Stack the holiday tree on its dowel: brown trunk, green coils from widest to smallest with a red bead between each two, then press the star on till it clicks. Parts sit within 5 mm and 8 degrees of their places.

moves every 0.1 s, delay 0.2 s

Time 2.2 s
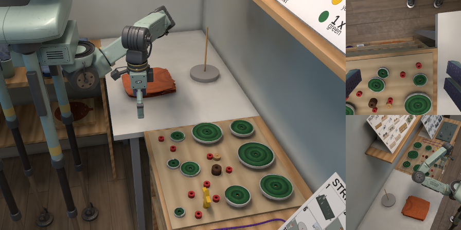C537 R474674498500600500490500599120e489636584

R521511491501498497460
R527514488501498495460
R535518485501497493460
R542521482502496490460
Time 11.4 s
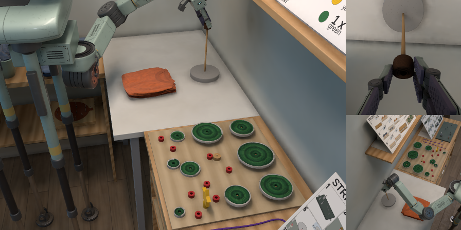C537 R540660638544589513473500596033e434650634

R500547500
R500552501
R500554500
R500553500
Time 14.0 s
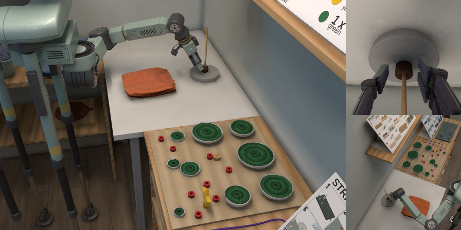C537 R531710635544589512474500597049e419681639

R505493448499499502540e523491499
R508494446499499502540e529492498
R510495446499499502540e534489496
R511496446499498503534e540489494
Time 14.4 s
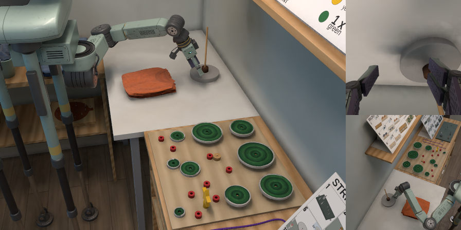C537 R530707619543590512473500596078e422677639

R512496446499498503500
R512497446498498503500
R513497445498498503500
R513498446498498503500
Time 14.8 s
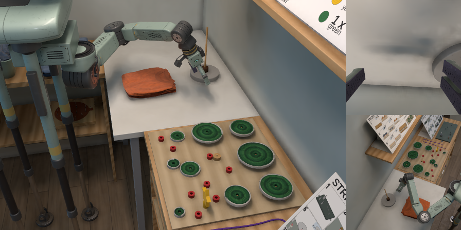C537 R534705596539591513470500595113e438672637

R514499446499498503500
R513499447499498503500e545491475
R514499446499498503500e546495471
R514500446498498503500
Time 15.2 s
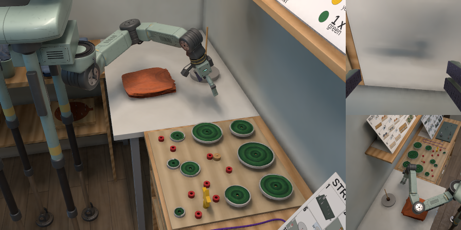C537 R540704574535593512467500594120e456667629

R514500446498498503500
R514501448498498503500
R515501446499498503500
R514502448499498503500
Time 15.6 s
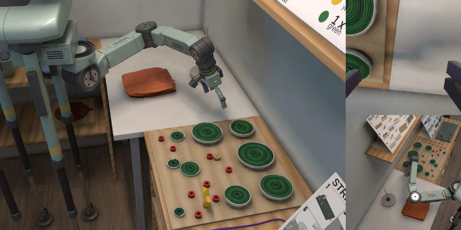C537 R546704548529595511463500593120e475664616

R514503447498499502500e530500459
R515504447498499502500e529502455
R515505448499498502500e526502453
R515506448499498502500
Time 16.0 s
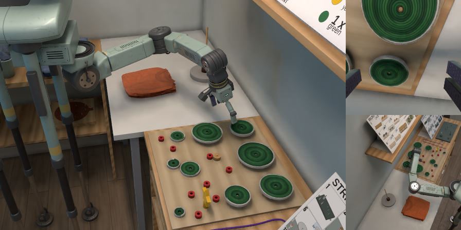C537 R552705526524596510461500592120e490662598

R515508447
R515510449499499500500
R515512450499499500500
R513513457499500500500
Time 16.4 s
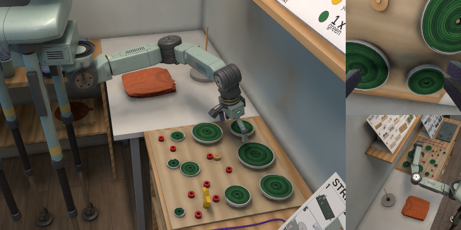C537 R558708504521597510458499591120e500662577

R511514466
R508512476
R506509485
R503505493
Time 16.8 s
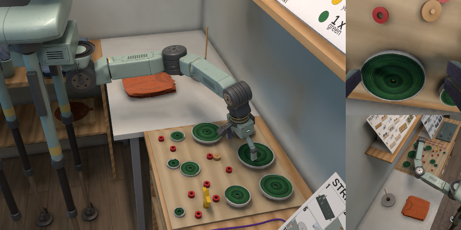C537 R563713487520598510458499591120e504664559

hold
R500501500
hold
hold
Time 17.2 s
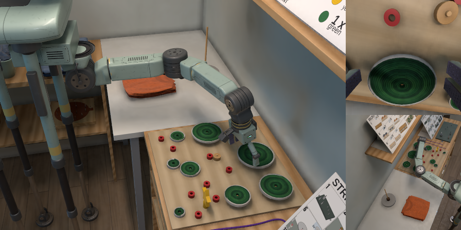C537 R564715484520597510458500591120e504665554

hold
R500508500
R499516500
R500518500
R502513501
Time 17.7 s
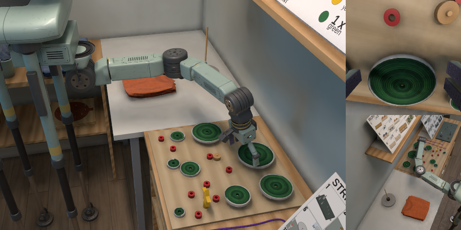C537 R564716484521597509458500591120e504666555

R503508502
R504505502
R504502502
R503501501
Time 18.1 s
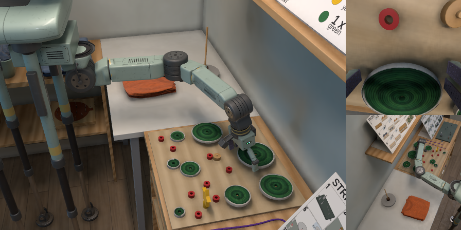C537 R565722484521597509458500591120e505668555

hold
hold
R500500500500500500484
hold
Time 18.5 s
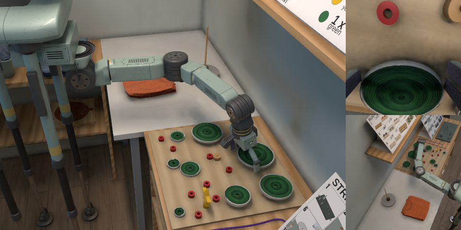C537 R566723485521597509458500591120e505669555

hold
hold
R500500500
hold
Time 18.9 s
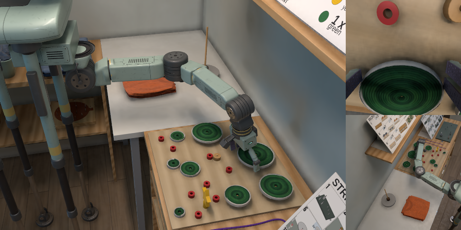C537 R566723485521597509458500591118e505669555

hold
hold
R500492500
R499484500
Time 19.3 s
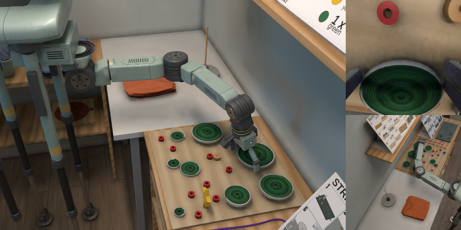C537 R566723485521597509458500591118e505669555

R499474502e499490501
R498468506e499488503
R494460514
R490455522
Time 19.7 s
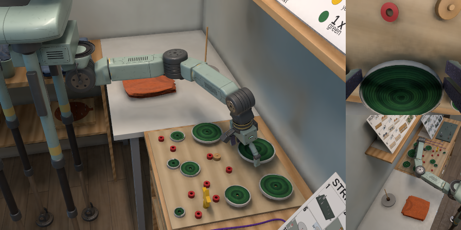C537 R566715485521597509458500591118e504666555

R487457530
R485460537500501501500e488470535
R483466541e484471541
R482469543501501501500e483478540
